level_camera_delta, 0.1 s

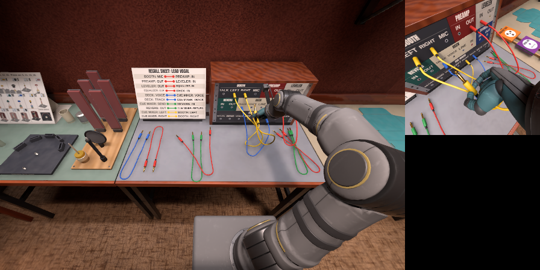R 225 475 519, -62 70 35, 78 48 40, 1, tips 15 31 90, 15 51 92, 5 38 53. Base. Head 0 49. Camera 709, 0 75 66, 100 0 0

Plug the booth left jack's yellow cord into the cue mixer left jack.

R499498500500500500499t501504498i501495498 B500500500
